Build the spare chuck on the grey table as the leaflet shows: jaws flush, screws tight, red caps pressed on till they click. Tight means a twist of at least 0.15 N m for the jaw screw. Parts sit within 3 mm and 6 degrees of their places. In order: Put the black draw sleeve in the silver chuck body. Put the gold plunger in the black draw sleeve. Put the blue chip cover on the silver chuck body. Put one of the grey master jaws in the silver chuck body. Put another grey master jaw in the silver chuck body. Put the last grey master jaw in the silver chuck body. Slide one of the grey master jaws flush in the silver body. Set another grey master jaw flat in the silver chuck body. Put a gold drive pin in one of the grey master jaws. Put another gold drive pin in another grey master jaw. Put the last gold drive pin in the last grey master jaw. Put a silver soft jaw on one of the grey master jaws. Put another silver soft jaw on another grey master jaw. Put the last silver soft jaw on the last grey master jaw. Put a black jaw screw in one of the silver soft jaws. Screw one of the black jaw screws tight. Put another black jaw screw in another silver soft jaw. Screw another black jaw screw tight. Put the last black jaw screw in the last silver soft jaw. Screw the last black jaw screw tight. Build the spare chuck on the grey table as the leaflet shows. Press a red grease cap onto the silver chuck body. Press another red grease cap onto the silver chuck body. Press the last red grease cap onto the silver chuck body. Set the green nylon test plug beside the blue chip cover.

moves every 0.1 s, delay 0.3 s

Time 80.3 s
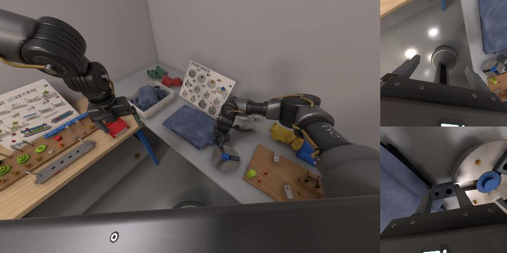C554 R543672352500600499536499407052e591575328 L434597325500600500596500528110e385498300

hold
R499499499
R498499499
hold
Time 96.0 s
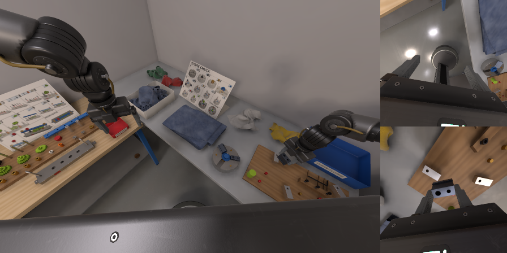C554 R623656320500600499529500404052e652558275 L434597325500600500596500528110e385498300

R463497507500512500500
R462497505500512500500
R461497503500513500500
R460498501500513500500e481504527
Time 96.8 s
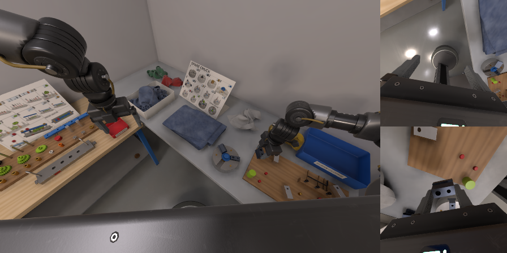C554 R590655326500600500491500400052e637563300 L434597325500600500596500528110e385498300

R456499490500513501500e466498531
R454500487500513501500e462497532
R454501485500512500500e456500532
R453502483499512500500e453506529
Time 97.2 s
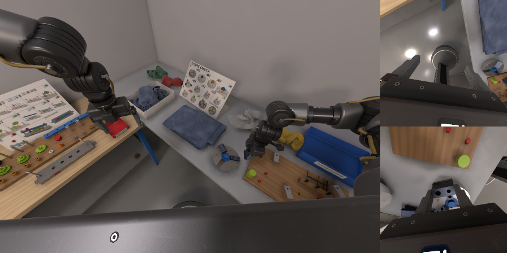C554 R575655324500600500477500403052e628562310 L434597325500600500596500528110e385498300

R453503481499512500500e449503528
R455504480500512500500e447504525
R459506481500511500500e449507519
R466509483500509500500e458513512
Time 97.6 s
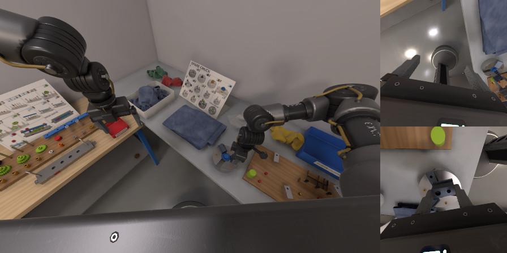C554 R556655318500600500460500409052e611562323 L434597325500600500596500528110e385498300

R473510486500507501500e467514506
R482513489500505501500
R489515493
R495518497500501500500
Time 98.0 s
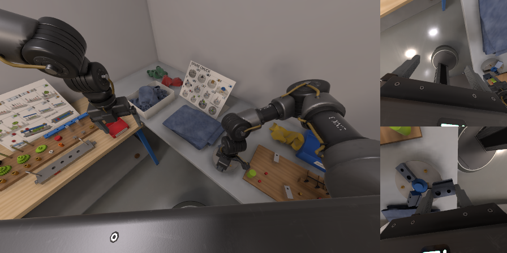C554 R538659310500600500445500416052e587567332 L434597325500600500596500528110e386498300

R499519499
R500518499
R500514500
R500508500
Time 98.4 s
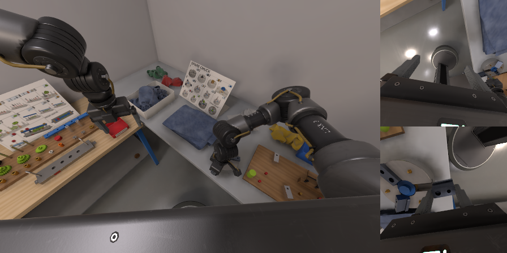C554 R533665308500600500442500418052e584572331 L434597325500600500596500528110e385498300

hold
hold
hold
hold
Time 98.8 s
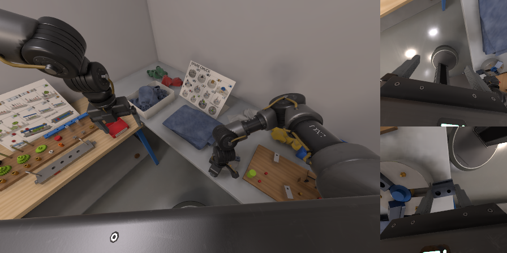C554 R533672307500600500442500419052e584577330 L434597325500600500596500528110e385498300

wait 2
R501499501
R502499502
R503498503
R502498503
R502499502
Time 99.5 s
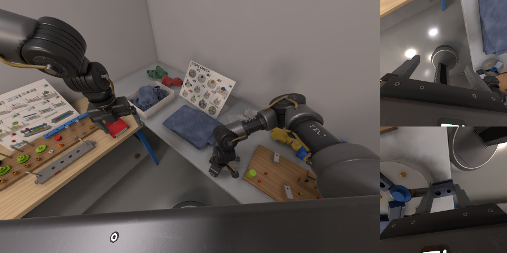C554 R534672308500600500442500419052e585577330 L434597325500600500596500528110e385498300

R502499500
hold
R501499499
hold
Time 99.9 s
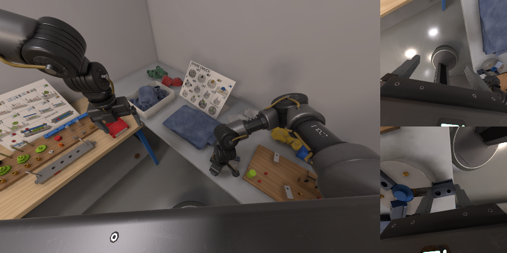C554 R534672309500600500442500419052e586577329 L434597325500600500596500528110e385498300

R501499501500502500500
R501499502500505500500
R502499504500507500500
R502499504500506500500
R503499504500504500500
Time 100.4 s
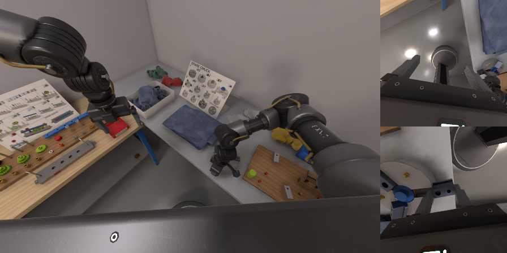C554 R535672309500600500441500419052e587577329 L434597325500600500596500528110e385498300

R503499505500503499500
R504499505500503499500
R504499505
R504499504
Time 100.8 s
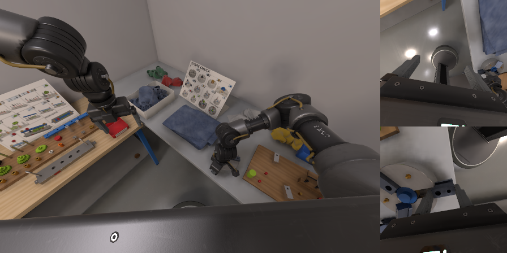C554 R536672311500600500435499424052e588576329 L434597325500600500596500528110e385498300

R504499504
R504499504
R504499505
R504499505
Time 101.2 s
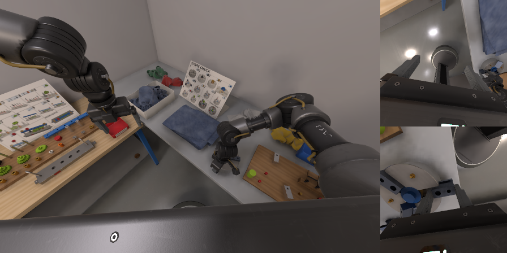C554 R537672313500600500433500426052e590576329 L434597325500600500596500528110e385498300

R504499504
R504499504
R504499504
R504499505
